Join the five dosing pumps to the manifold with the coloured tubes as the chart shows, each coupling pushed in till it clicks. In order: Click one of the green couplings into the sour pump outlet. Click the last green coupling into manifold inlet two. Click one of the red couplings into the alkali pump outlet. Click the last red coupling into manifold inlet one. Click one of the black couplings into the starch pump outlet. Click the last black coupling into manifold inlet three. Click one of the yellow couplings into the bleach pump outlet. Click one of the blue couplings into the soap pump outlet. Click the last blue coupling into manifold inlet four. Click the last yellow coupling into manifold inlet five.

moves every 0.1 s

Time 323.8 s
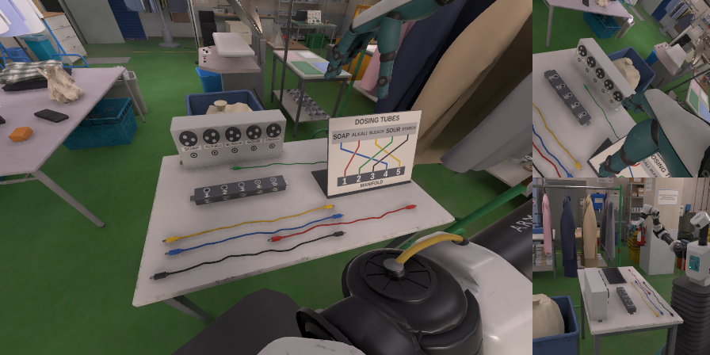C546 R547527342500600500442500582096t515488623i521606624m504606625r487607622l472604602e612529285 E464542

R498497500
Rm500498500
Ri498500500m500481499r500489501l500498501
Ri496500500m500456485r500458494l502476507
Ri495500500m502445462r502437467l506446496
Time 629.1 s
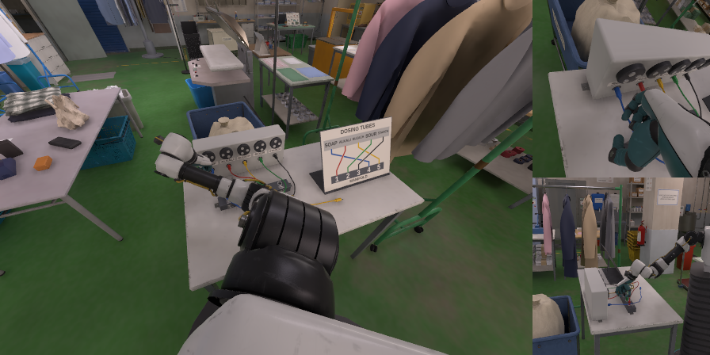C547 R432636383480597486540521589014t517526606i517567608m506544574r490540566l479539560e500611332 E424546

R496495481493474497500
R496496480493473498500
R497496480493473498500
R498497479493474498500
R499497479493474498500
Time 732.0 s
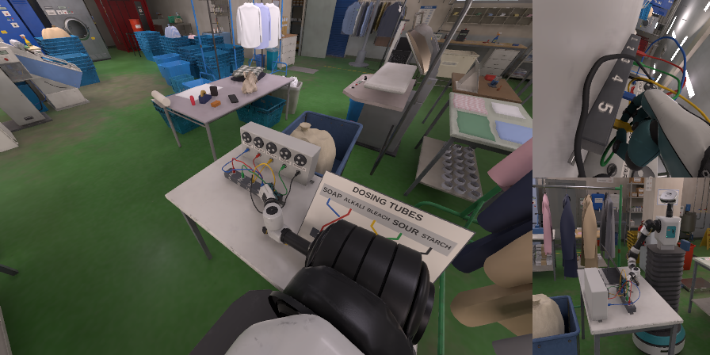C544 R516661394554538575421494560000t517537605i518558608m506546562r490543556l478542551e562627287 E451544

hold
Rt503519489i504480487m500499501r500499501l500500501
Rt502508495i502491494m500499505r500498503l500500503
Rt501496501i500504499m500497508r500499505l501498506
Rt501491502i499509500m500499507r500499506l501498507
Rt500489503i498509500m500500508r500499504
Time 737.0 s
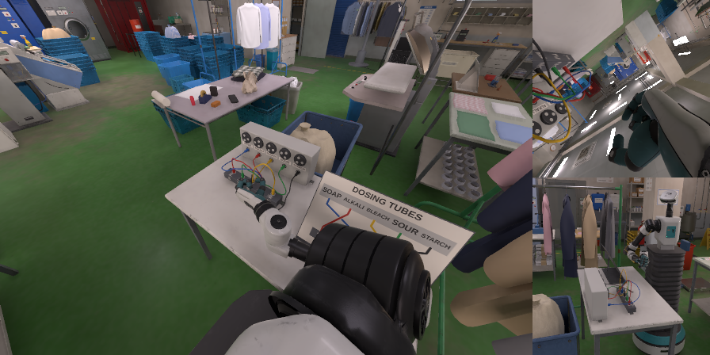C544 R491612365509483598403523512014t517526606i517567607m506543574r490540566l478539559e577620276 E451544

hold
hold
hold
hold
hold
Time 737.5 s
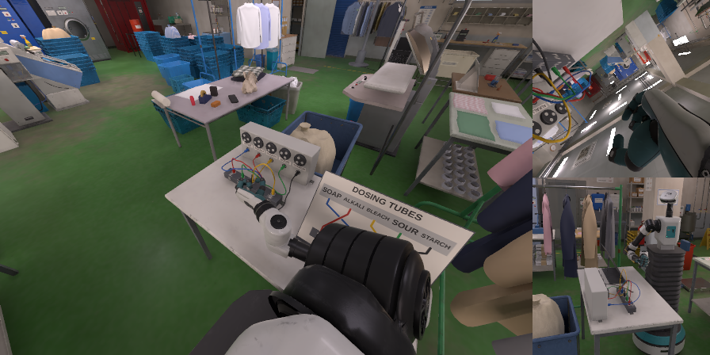C544 R491612365509483598403523512014t517526606i517567607m506543574r490540566l478539559e577620276 E451544

done
